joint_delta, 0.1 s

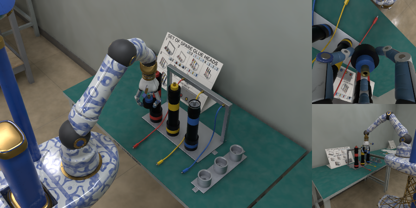R joints 12 35 33 106 -25 48 -63, 499 103 970, -1 -1 -100, -12 99 0, 52, tips 0 -32 146, 30 18 146, -30 18 146. Torso joints 597. Base. Camera -321 -867 2132, 49 55 -68, 74 -67 0

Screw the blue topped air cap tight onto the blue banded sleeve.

R585490550470494554296485t500525490i467481483m534482482 B500500500
